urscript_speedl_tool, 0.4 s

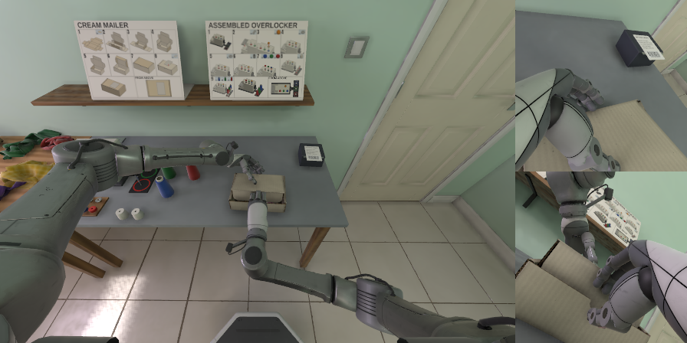R -6 606 410, 6 62 78, 5 -78 62, 30, tips 15 27 134, 25 74 135, 6 73 135, -11 76 131. L 3 586 542, 68 61 -41, -24 -34 -91, 84, tips 10 1 133, 25 -101 136, 7 -98 135, -11 -100 132. Base. Head 0 46. Camera 1449, 0 72 69, 100 0 0

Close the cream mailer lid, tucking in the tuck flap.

speedl(in_tool([-0.002, -0.022, -0.061, 0.01, -0.01, -0.01]), a=5) # right
rq_move(168) # right
set_thumb([0.000, 0.000, 0.000]) # right
set_index([0.000, 0.000, 0.000]) # right
set_middle([0.000, 0.003, -0.001]) # right
set_ring([0.000, 0.000, 0.000]) # right
speedl(in_tool([-0.013, 0.001, 0.013, 0.19, -0.04, 0.10]), a=5) # left
rq_move(55) # left
set_thumb([0.001, -0.003, -0.002]) # left
set_index([0.000, 0.000, 0.000]) # left
set_middle([0.000, -0.008, 0.000]) # left
set_ring([0.000, -0.006, 0.000]) # left
set_base([0.000, 0.000, 0.000])
set_head([0.00, 0.00])
